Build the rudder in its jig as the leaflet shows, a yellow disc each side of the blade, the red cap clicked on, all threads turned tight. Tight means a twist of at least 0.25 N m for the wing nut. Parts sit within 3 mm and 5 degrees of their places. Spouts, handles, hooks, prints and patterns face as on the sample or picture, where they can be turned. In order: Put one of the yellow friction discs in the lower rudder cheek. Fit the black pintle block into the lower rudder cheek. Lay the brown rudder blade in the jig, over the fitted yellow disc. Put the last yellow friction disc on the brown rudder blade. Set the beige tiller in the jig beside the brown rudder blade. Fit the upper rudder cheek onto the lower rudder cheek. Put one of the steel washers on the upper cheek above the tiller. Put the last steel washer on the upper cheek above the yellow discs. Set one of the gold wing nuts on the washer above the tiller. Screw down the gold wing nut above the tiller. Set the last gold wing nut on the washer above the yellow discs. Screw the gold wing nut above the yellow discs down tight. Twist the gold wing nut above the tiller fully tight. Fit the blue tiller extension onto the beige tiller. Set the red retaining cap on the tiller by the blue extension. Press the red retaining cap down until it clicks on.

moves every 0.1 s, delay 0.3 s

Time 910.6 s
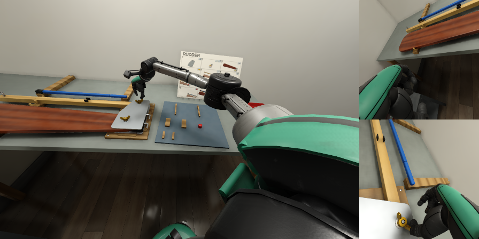C541 R447593399499600500427499568019t517526621i515577626m506544574r490540566l478539559e535543333 L373574264500600500567500426028t516483607i516424608m506457574r490460566l478461560e391538160 E458535

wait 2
R503503493
Rt504478501
R503503492
R504503491
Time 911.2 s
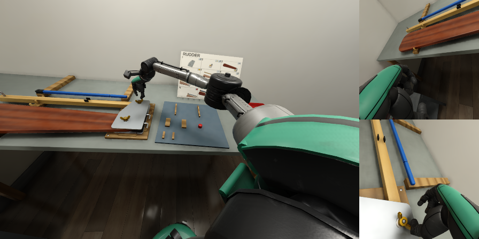C541 R447593398499600500427499568019t516527621i515577626m506544574r490540566l478539559e536543333 L373574264500600500567500426028t516483607i516424608m506457574r490460566l478461560e391538160 E458535

hold
hold
hold
R503502493
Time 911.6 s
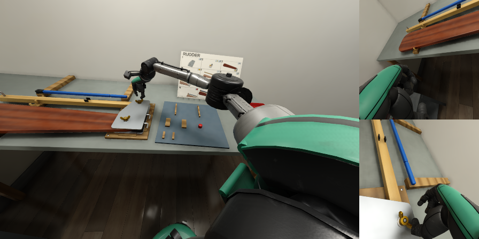C541 R448593398499600500427499568017t515528619i515577626m506544574r490540566l478539559e537543333 L373574264500600500567500426028t516483607i516424608m506457574r490460566l478461560e391538160 E458535

hold
R504502492
R504502491
hold
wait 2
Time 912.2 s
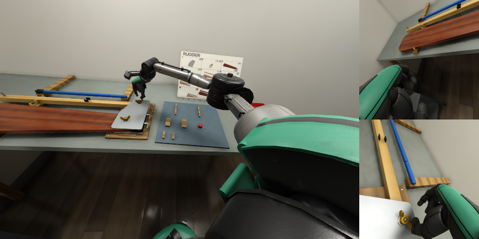C541 R448593397499600501427499568015t515530619i515577626m506544574r490540566l478539559e538543333 L373574263500600500567500426028t516483607i516424608m506457574r490460566l478461560e391538160 E458535

R502502494
R501502496
R500502498
R499502500
R497501503
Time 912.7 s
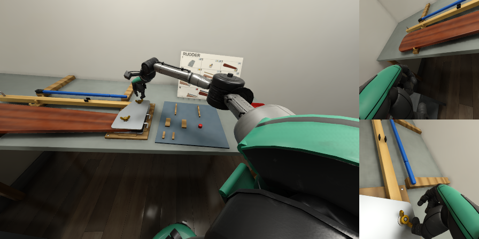C541 R448593397499600500427499568015t515530619i515577626m506544574r490540566l478539559e538544333 L373574264500600500567500426028t516483607i516424608m506457574r490460566l478461560e391538160 E458535

R497499504
R498495502t503482502
R499490499t502485501
R501484493e506490501
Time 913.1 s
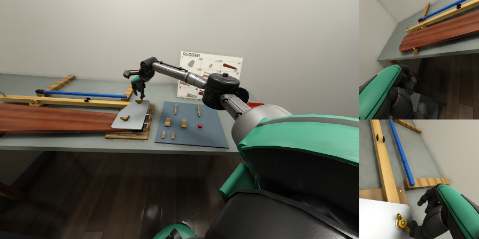C541 R446593400500600500427500568024t517521620i515577626m506544574r490540566l478539559e534544333 L373574264500600500567500426028t516483607i516424608m506457574r490460566l478461560e391538160 E458535

R504484488t500493500
R506486484t497505502
R506490483t496510502
R505493486t497510502
